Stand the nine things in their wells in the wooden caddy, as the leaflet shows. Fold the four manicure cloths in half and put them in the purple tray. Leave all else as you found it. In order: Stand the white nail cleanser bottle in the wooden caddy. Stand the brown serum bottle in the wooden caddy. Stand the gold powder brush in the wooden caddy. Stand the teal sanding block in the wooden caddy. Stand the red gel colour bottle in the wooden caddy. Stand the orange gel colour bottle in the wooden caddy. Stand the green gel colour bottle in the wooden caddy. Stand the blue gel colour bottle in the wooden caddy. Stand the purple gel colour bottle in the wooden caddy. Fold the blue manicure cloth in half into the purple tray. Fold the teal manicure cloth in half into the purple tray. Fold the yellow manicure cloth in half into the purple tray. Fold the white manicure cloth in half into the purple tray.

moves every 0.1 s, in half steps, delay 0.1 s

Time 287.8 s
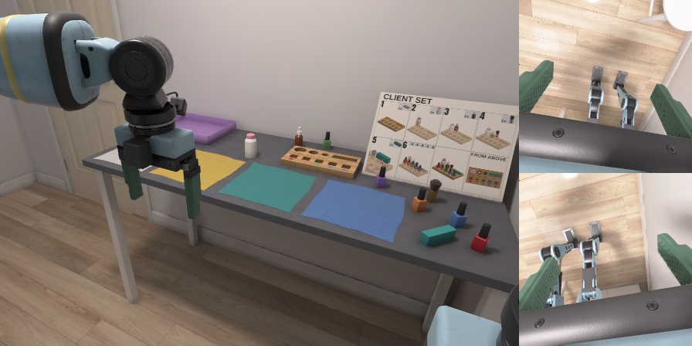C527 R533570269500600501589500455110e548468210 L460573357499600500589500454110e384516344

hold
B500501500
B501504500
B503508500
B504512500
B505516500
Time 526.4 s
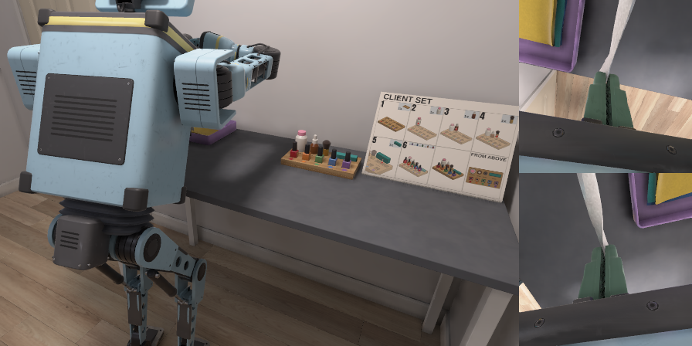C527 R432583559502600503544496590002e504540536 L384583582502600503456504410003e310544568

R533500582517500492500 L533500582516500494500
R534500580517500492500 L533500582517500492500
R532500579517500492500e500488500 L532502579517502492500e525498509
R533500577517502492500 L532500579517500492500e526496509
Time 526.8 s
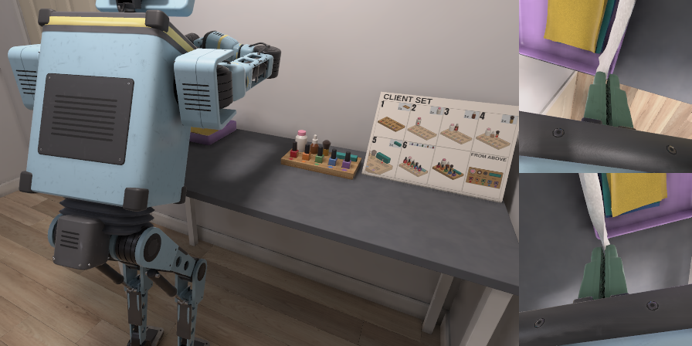C527 R439583577507599514543484589002e504539536 L392583600507599514456516411003e316544571

R531500575514500494500 L532498579517500492500e528500510
R531500575514500494500 L533500577515502492500e530504510
R530502573514500494500 L531502575514500494500e534504511
R528500572516500494500 L530500573516500494500e533502509
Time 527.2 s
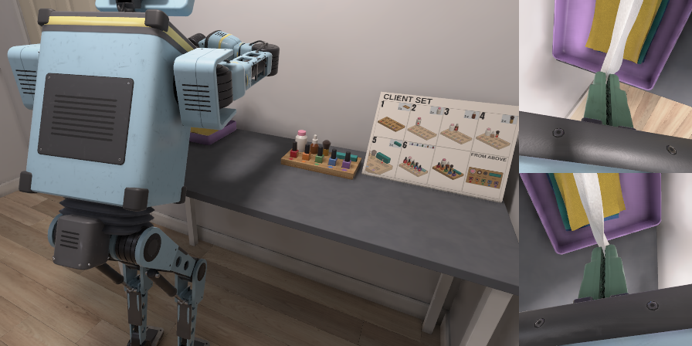C527 R446583593512596524543473586002e503538537 L399583617513596524457527414003e323545573

R528500570514500494500 L529498568514500494500
R527502568514502494500 L529500568515500492500
R524512563514502494500 L526512565515500492500
R522522556515500492500 L524522556514502494500
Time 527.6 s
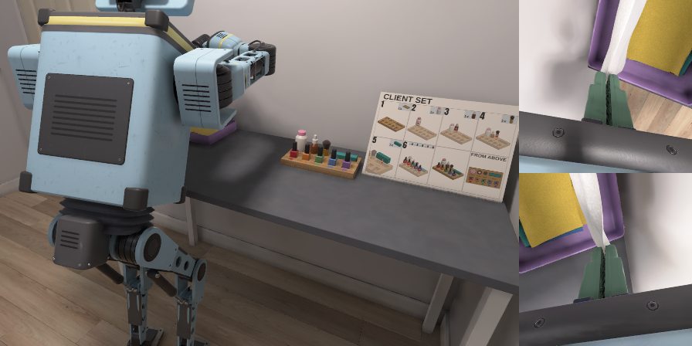C527 R452584606517593532542464583002e500538537 L404584630516593533459536417003e329545575

R513538535512500493500 L517538536514502494500
R504550516511500497500 L508548517512500495500
R501544504509498498500 L501542504507500496500
R500530500505498497500e502508501 L500528500505500497500
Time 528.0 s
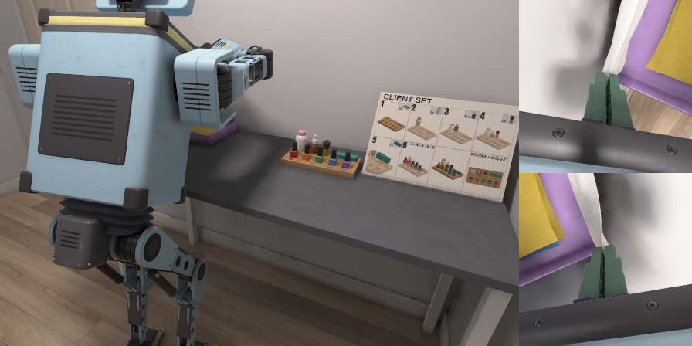C527 R455591615521589541540454579002e499543538 L408591638521589541460546421003e332551575

R499516498 L500516500
hold
hold
hold
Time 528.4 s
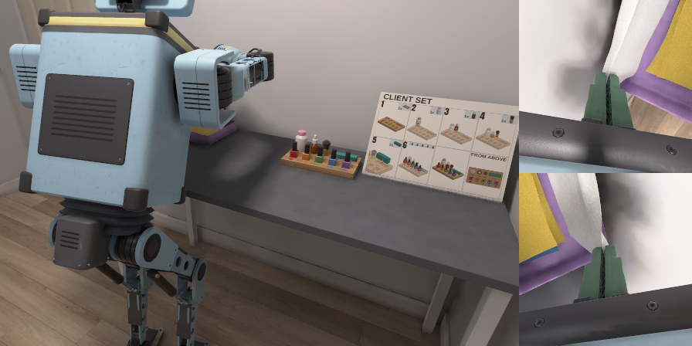C527 R455595615522588543539452579002e499544538 L408595639522588543460548422003e330553575

hold
hold
hold
hold
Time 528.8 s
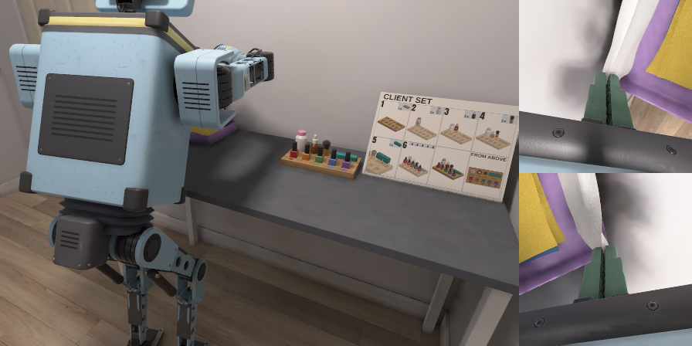C527 R455595615522588543539452579002e499544538 L408595639522588543460548422003e330553575

hold
hold
hold
hold
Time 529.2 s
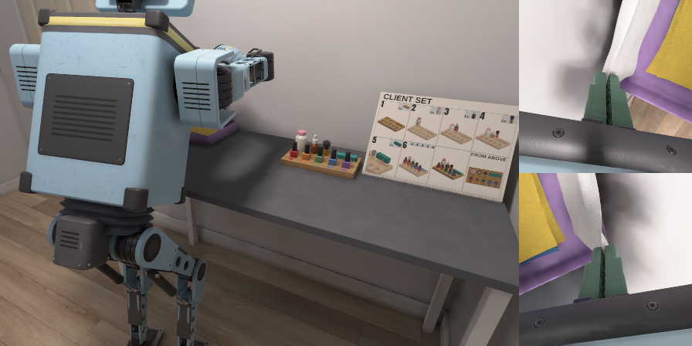C527 R455595615522588543539452579002e499544538 L408595639522588543460548422003e330553575

hold
hold
hold
R497506495 L495506495e490498497
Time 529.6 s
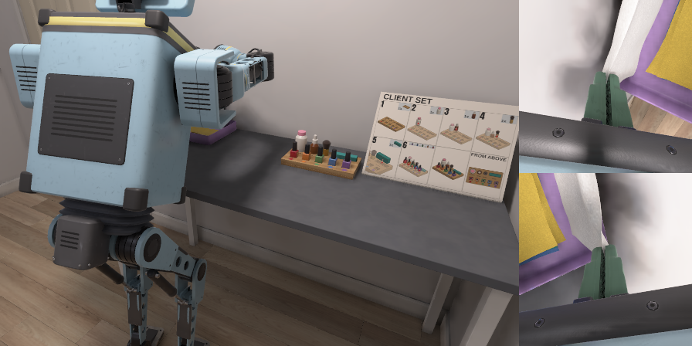C527 R455595615522588543539452579002e499544538 L408595639522588543460548422003e330553575

R495512488 L493512488e488498499
R491520481 L491520481
R488526474 L486526475
R487526472 L485528473
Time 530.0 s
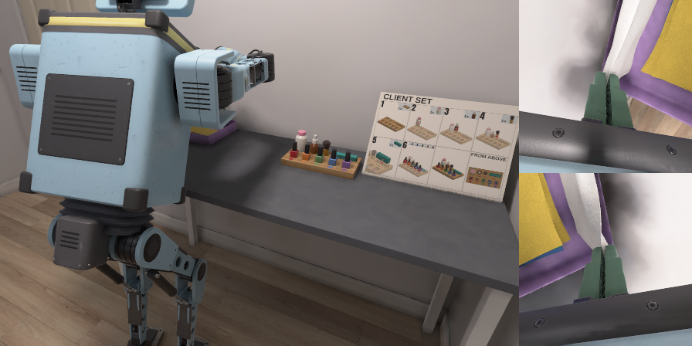C527 R454598612522588543539452579002e500546538 L407598636522588543460548422003e328553574

R487528472 L487528472
R487528473 L487528473
R487528473 L487528473
R485528473 L487528472
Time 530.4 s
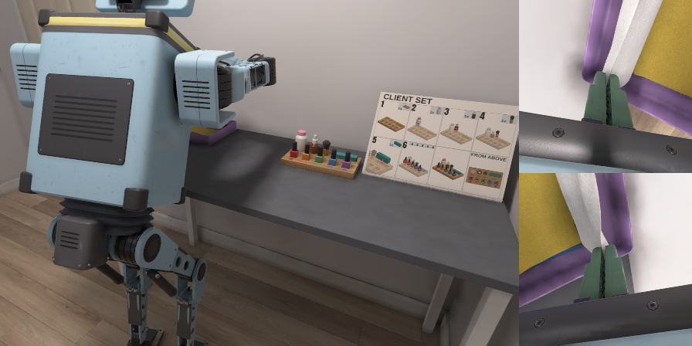C527 R451604606522588543539452578002e501549537 L404604630522588543460548422003e322557572

R485528471 L487528473
R487528472 L487528473
R487528473 L485528473
R487528473 L485528473
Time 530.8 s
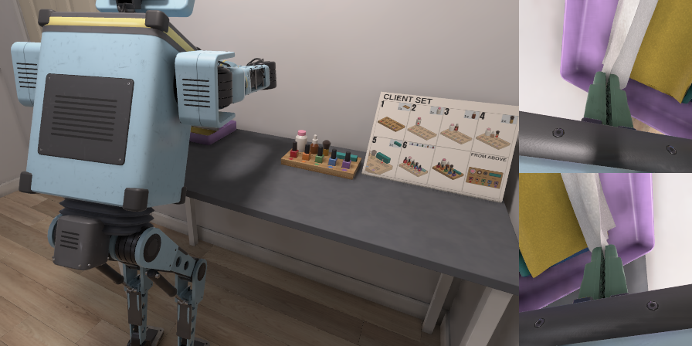C527 R448610600522588543539452578002e502552537 L401610624522588543460548422003e318560570

R485528473e498508499 L487528473
R487528472 L487528473
R487528472 L487528473
R487528472 L485528473
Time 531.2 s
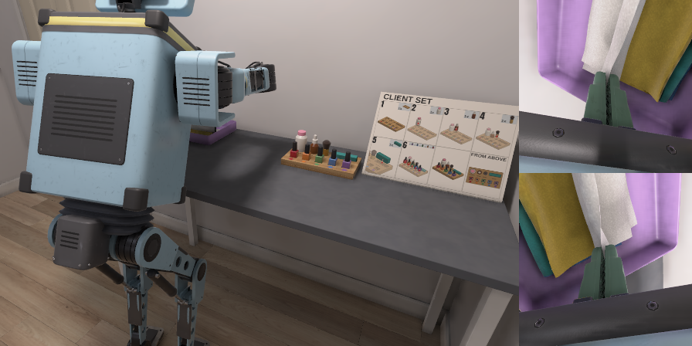C527 R445616594522588543539452578002e501555537 L398616618522588543460548422003e313562568

R487526473 L487526473
R489522478 L489522478
R494516486 L492516485
R496508493 L496510493
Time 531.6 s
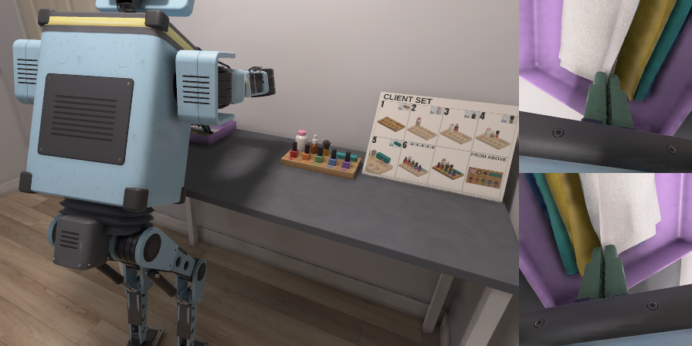C527 R442622589522588543539452578002e500559537 L395621613522588543460548422003e310565566

R499502498
hold
hold
R501500498 L499498498
R499498496
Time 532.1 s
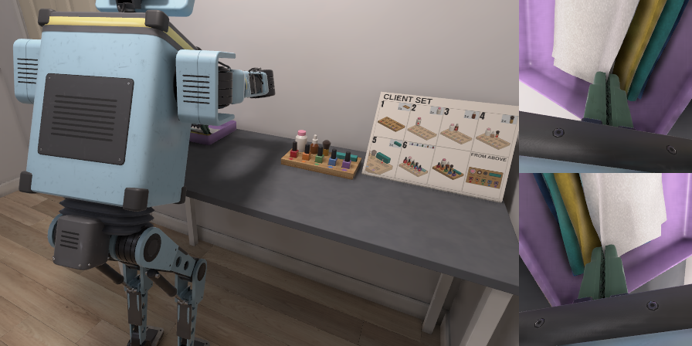C527 R441623588522588543539452578002e500559537 L394623612522588543460548422003e309566565

R497498495 L497498495
R495498495 L496500493
R496500493 L496500493
Le498492501
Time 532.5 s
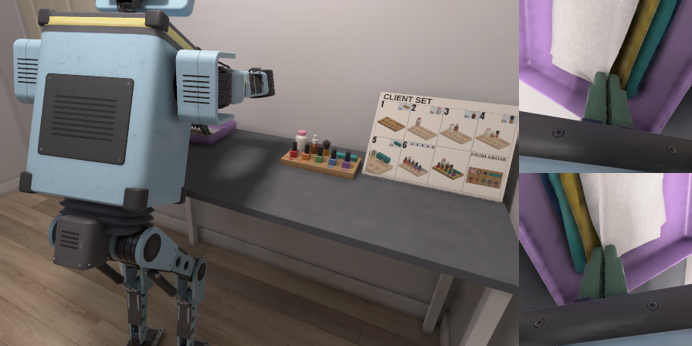C527 R441622586522588543539452578002e500559537 L394623610522588543460548422003e308566565

R501500498
hold
hold
L498500499
R500500500500500500518 L500500500500500500518
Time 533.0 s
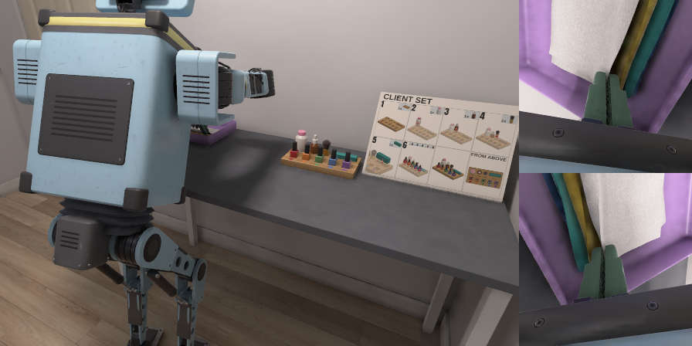C527 R441622586522588543539452578002e500559537 L394622610522588543460548422003e308565565

hold
R501498502 L501498502
R503496505 L503496505
R502496507 L503496505
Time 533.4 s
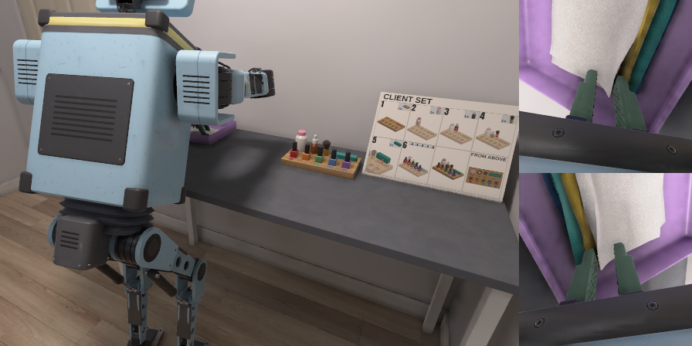C527 R441622586522588543539452578020e500559537 L394622610522588543460548422021e308565565

R501496502 L501496502
R498494499 L500492500
R497488495 L497488497
R496484493 L495484495
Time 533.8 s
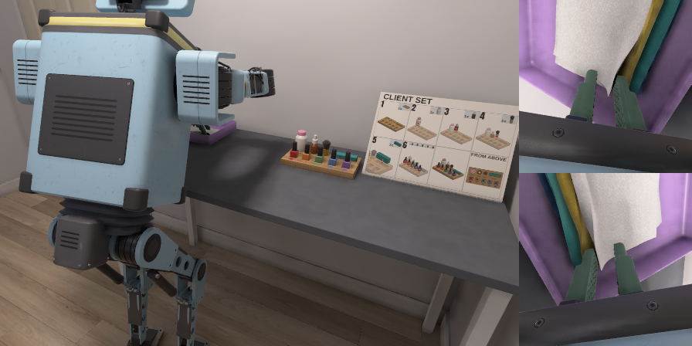C527 R441620586522588543539452578020e500558537 L394620610522588543460548422021e308564565

R496482491 L496482491
R496480491 L497480489
R496476491 L495476488
R495470488e499478502 L492470490
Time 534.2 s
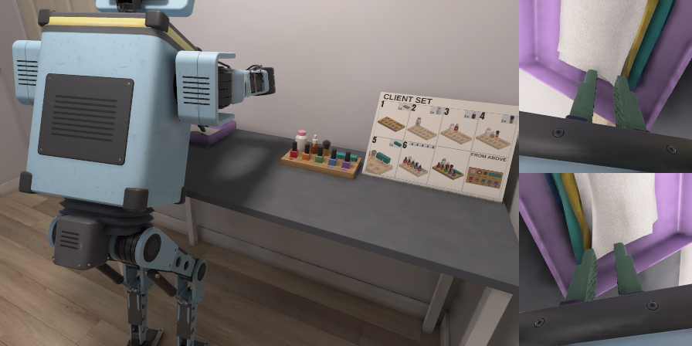C527 R440616584522588543539452578020e501556537 L393616608522588543460548422021e306562565

R498466485493502504500 L491466489493500504500
R499462481486500506500 L487462488486500506500
R500458477481500507500 L483456487483500508500
R501450475481500509500 L477450485480500511500
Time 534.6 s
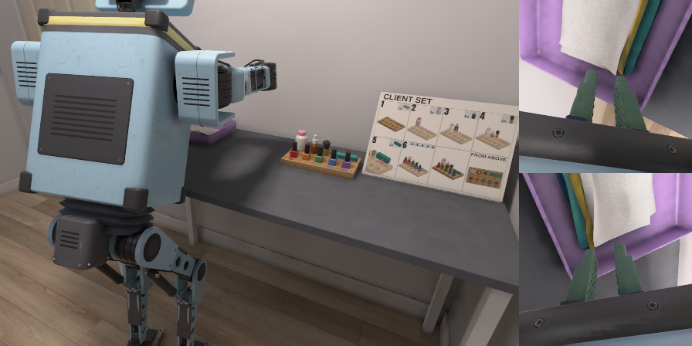C527 R440607580518592535541461582020e503552537 L390607606518592536459540418021e305557565

R501448473480500511500 L476448483478500511500
R502448471478500511500 L480448484478500511500
R500456477481500509500 L483456487481500509500
R501464480486500506500 L483462487485500508500
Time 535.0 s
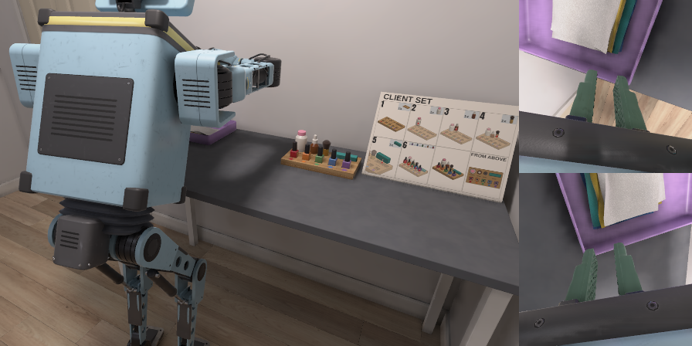C527 R440597575511597522543475587020e505548536 L385597603512597523456525414021e306552566

R500458461486500506500 L471458476486500506500
R500446440486500506500e517472490 L459446462486500506500
R500444425486502506500 L449446451488500507500
R501452421486502506500e521464485 L448454446485500508500e468472481
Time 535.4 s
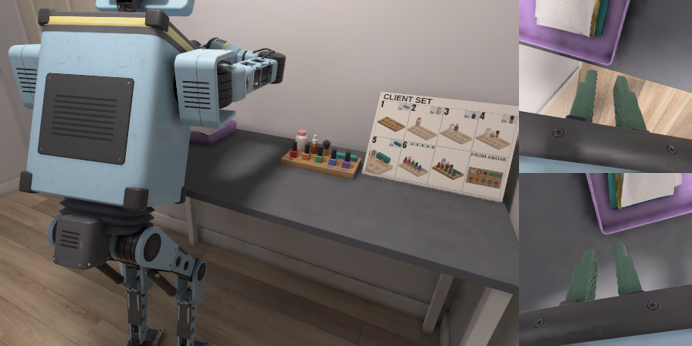C527 R440587565506599512544486589020e508544534 L378587596506599512455514412021e304547565

R499468427486500506500e523460484 L454468450486500506500
R499480435488500505500e518474486 L460478456488500507500
R499488452489500503500 L472488467490500506500
R498494470491500504500 L483494479491498504500
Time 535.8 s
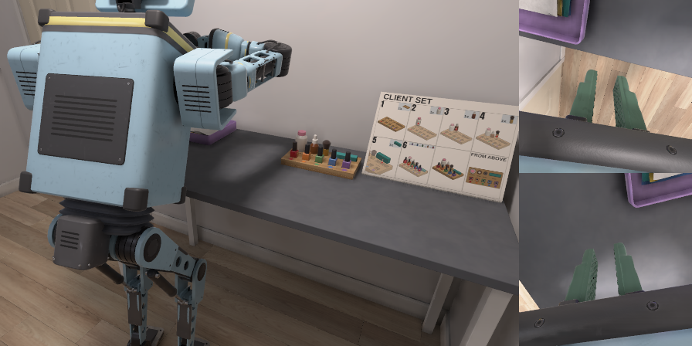C527 R439580550501600503545496589020e513537531 L369580586501600503455504411021e297543560

R500498485 L492498490
R501500496 L497500497498500501500
hold
hold
R511500499500498500540 L505500497500498500540
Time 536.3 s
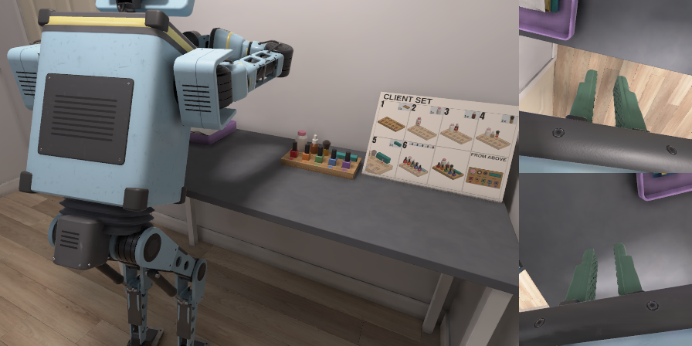C527 R439580547500600500545500589020e514537530 L367580584500600500455500411021e296542559

R523498498500496500540 L510498492500496500540
R540496497500494500540 L516494488500494500540
R551494497500492500540 L519494484500492500540
R555494496500490500540 L521494483500490500540
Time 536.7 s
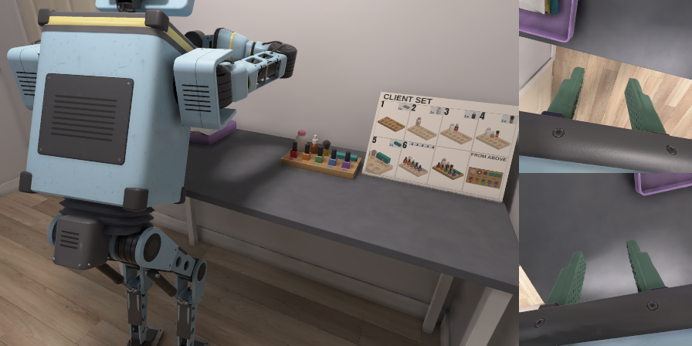C527 R446579547500600500542500591061e520538525 L369579582500600500458500409062e297542561

R555494496500490500531 L521494483500490500531
R554494498498492499500 L519494483500492500500
R552496500498492499500 L519494483500492500500
R542496499500492500500 L516496486500492500500
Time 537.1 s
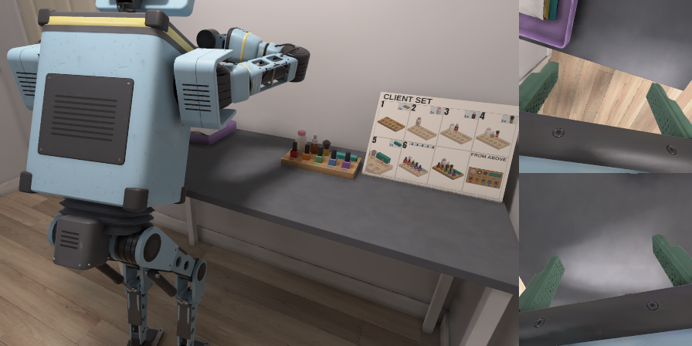C527 R456578546500600500536500593100e527539519 L373578578500600500464500407100e300541562

R529496500 L511498489
R515498500501498498500 L506498493500498500500
hold
R500500500
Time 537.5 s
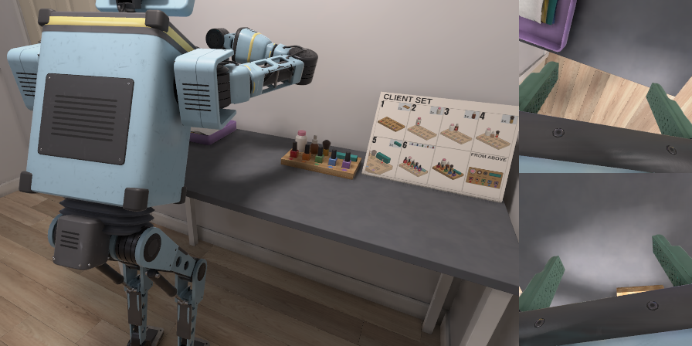C527 R463577546500600500532500595100e532540515 L376577576500600500468500405100e302541563

hold
B499500500
B494500500
B483500500
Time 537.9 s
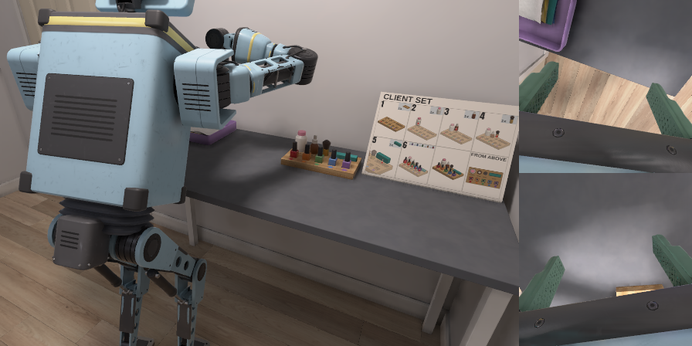C527 R463577546500600500532500595100e531540515 L376577576500600500468500405100e302541563

B471500500
B460500500
B450500500
B443500501
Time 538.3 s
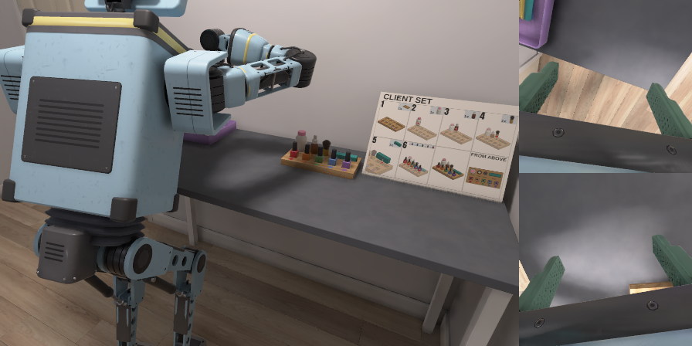C527 R459577529500600500532500595100e527540498 L372578559500600500468500405100e297541547

B439500501
B437500500
B436500500
B438500500
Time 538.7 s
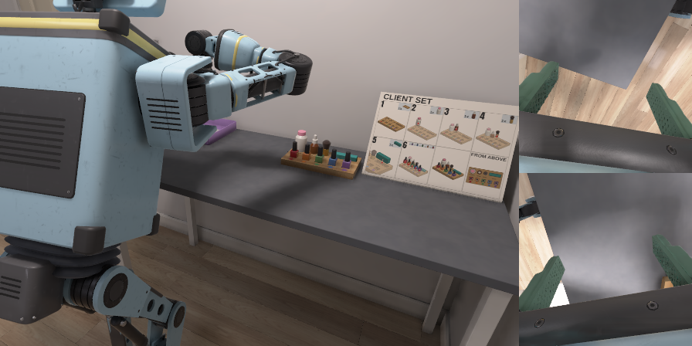C527 R452577502500600500532500595100e520540471 L364577532500600500468500405100e290541520

B442500500
B449500500
B457500501
B467500501
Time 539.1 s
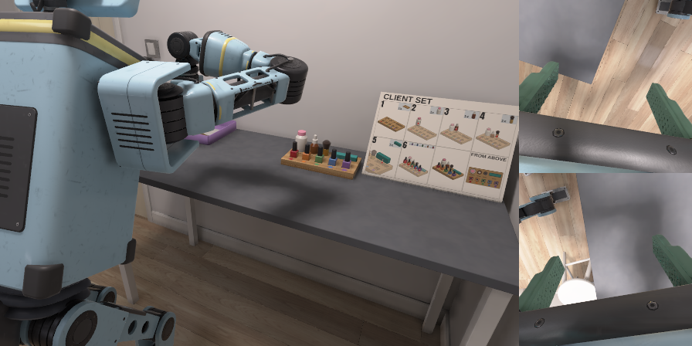C527 R446577480501600500532499595100e514540449 L358577509500600500468500405100e284541497

B479500500
B491500500
hold
hold
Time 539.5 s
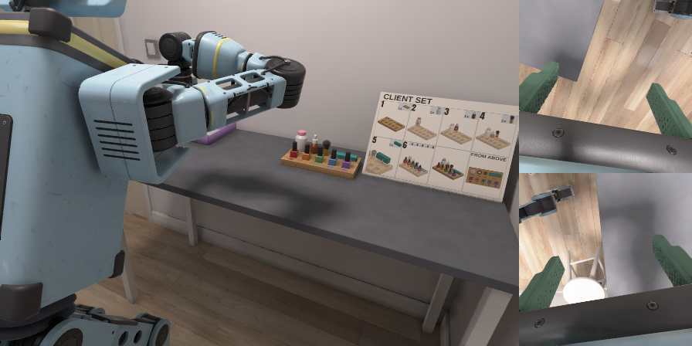C527 R444577474501600500532499595100e513540444 L357577504500600500468500405100e283541492

hold
hold
R501500498
hold
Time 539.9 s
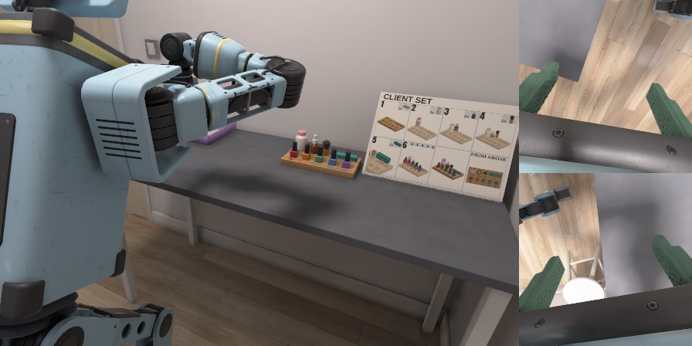C527 R444577475500600500532500595100e513540444 L357577504500600500468500405100e283541492

hold
hold
hold
hold
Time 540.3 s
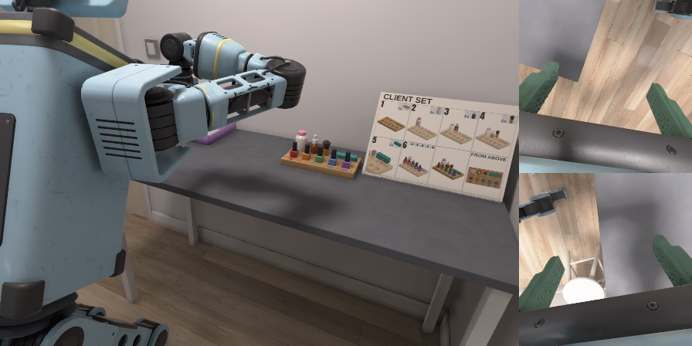C527 R444577475500600500532500595100e513540444 L357577504500600500468500405100e283541492

hold
hold
hold
hold
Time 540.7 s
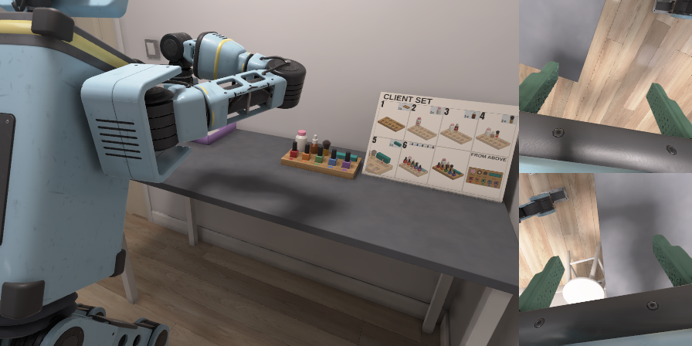C527 R445577475500600500532500595100e513540444 L357577504500600500468500405100e283541492

done
